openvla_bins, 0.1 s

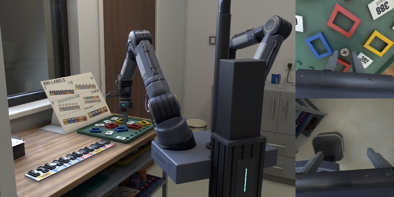R 433 -61 1652, 0 98 22, 94 -7 34, 110. L -124 125 1662, -1 98 22, 7 -22 97, 32. Base. Camera 523, 0 -98 -22

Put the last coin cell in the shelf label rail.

128 128 128 128 128 128 255 128 130 128 128 128 128 73 128 128 128
